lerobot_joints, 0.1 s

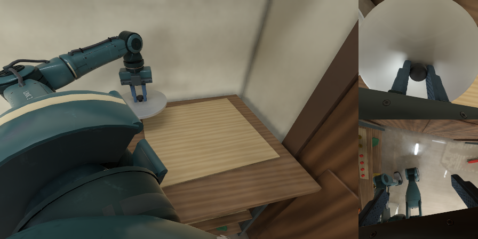R joints 103 61 -76 124 111 -107 66, 338 -238 251, 0 0 -100, 1 -100 0, 110. L joints 103 108 -95 95 88 -98 54, 259 610 130, -2 -3 -100, 92 -40 -1, 27. Torso joints 346. Base. Head 55 40. Camera 78 70 483, 43 63 -65, 82 -57 0
{"right_j1.pos": 103.2, "right_j2.pos": 61.5, "right_j3.pos": -75.7, "right_j4.pos": 124.5, "right_j5.pos": 110.6, "right_j6.pos": -107.5, "right_j7.pos": 66.5, "right_grip.pos": 100, "left_j1.pos": 102.7, "left_j2.pos": 107.8, "left_j3.pos": -95.4, "left_j4.pos": 95.1, "left_j5.pos": 88.0, "left_j6.pos": -98.5, "left_j7.pos": 54.0, "left_grip.pos": 24, "t1.pos": 345.9, "forward.pos": 0.0, "left.pos": 0.0, "turn_left.pos": 0.0, "pan.pos": 55.4, "tilt.pos": 40.3}

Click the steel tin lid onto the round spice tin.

{"right_j1.pos": 103.0, "right_j2.pos": 61.6, "right_j3.pos": -75.8, "right_j4.pos": 124.6, "right_j5.pos": 110.3, "right_j6.pos": -107.3, "right_j7.pos": 66.5, "right_grip.pos": 100, "left_j1.pos": 103.5, "left_j2.pos": 113.5, "left_j3.pos": -93.9, "left_j4.pos": 94.8, "left_j5.pos": 86.7, "left_j6.pos": -100.9, "left_j7.pos": 47.6, "left_grip.pos": 0, "t1.pos": 347.7, "forward.pos": -0.1, "left.pos": 0.1, "turn_left.pos": 0.0, "pan.pos": 55.4, "tilt.pos": 40.3}
